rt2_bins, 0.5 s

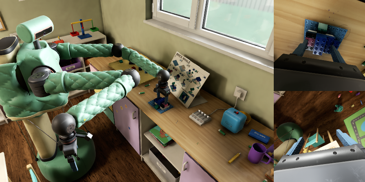R 259 -764 959, 0 0 -100, 0 -100 0, 110. L 857 -268 783, 0 0 -100, -35 94 0, 75. Camera 420 -1374 1712, 18 79 -58, 97 -24 -3

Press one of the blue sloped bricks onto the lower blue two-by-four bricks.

0 128 128 128 128 128 128 0 126 152 157 128 128 137 80
